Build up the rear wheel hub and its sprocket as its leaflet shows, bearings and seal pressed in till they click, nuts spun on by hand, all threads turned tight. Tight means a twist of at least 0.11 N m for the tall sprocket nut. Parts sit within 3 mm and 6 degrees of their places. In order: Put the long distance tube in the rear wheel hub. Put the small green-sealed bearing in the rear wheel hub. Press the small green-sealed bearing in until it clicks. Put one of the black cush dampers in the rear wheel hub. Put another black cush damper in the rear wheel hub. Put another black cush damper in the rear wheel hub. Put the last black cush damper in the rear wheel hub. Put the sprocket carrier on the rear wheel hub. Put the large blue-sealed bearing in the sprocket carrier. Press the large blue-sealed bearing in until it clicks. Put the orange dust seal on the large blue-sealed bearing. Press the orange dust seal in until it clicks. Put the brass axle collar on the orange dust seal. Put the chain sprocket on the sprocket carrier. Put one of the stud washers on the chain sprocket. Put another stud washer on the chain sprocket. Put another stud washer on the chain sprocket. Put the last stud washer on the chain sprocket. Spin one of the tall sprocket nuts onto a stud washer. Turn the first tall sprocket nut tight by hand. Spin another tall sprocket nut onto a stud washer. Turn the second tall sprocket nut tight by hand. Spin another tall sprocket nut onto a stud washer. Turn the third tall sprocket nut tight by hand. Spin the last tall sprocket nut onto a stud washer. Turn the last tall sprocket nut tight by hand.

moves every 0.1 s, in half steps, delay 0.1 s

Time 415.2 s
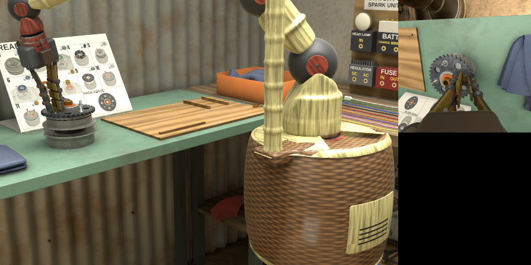C516 R391587626513597520425523438014e484489611

R504496501516616524500
R504496501516618524500
R506496499516618524500
R506496499516616524500
R506496499516616524500
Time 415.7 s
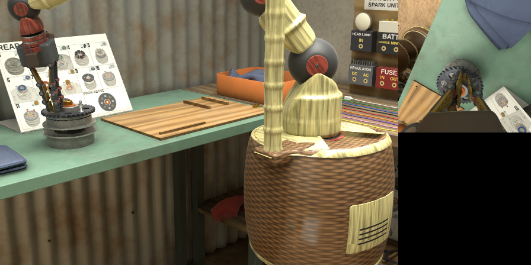C516 R392587626513597520407505536014e484489611

R506496499516618524500
R503496500516618524500
R503498500516616524500
R503498500516616524500
R503498500516618524500
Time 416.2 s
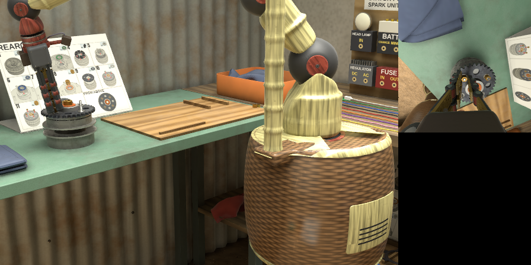C516 R392587626513597520486482597014e484490611

R503498500515618526500
R503498500515616526500
R503498500516616524500
R503498500516616524500
R503498500518618525500
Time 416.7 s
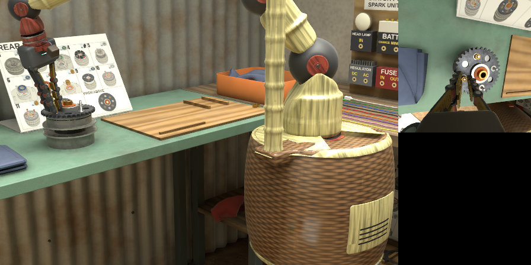C516 R392587626514597519580478556014e484491611

R503498500517618527500
R502498501515616526500
R502498501516616524500
R502498501516616524500
R503498500518618525500
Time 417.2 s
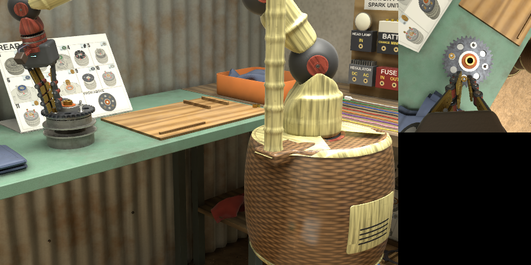C516 R392587626514597519589496455014e484491611

R504496501518618525500
R504496501515592520500
R504496501507546511500
hold
hold
